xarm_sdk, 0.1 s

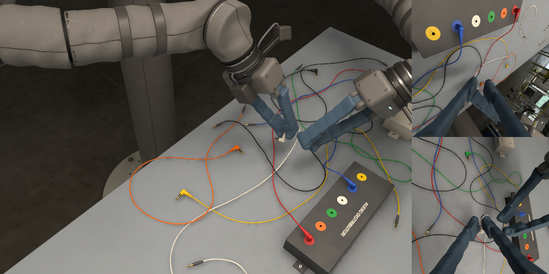R 519 158 60, 30 45 -84, 80 37 48, 4. L 571 174 78, -18 -68 -71, 13 -73 67, 14. Camera 923 -159 594, -62 23 -75, 36 93 0
right.set_servo_cartesian([519.1, 158.5, 60.1, 150.1, -14.5, 122.9])
right.set_gripper_position(29)
left.set_servo_cartesian([571.5, 174.1, 77.7, 136.4, 12.6, -2.0])
left.set_gripper_position(96)

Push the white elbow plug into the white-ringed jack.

right.set_servo_cartesian([522.1, 156.1, 61.2, 140.0, -3.4, 142.1])
right.set_gripper_position(0)
left.set_servo_cartesian([570.4, 171.4, 76.7, 136.3, 12.7, -1.9])
